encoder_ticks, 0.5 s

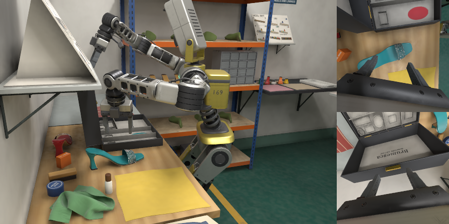R joints 116 -2 -76 59 -92 95 -135, 515 75 359, 41 14 -90, -32 95 0, 71. L joints 132 82 -125 115 -72 88 -61, 354 340 143, -1 -20 -98, -100 5 0, 81. Torso joints 341. Base. Camera 172 1336 531, -1 -95 -30, -100 0 2
3367,2021,1180,2722,999,3134,512,71,3545,2978,631,3352,1229,3053,1349,81,341,0,0,2048

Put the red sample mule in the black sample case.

3329,2016,1157,2719,977,3096,507,68,3545,2978,631,3352,1229,3053,1349,81,341,0,0,2048
